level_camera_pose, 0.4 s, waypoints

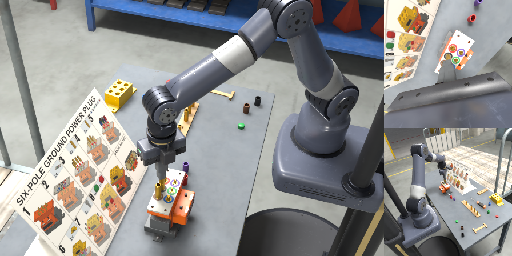R -39 898 806, 0 100 0, 87 0 49, 0. Base. Camera 1893, 3 68 74, 100 -4 0
R490725452500600500587500549000 B500500500

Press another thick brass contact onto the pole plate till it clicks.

R491729452500600500587500549000
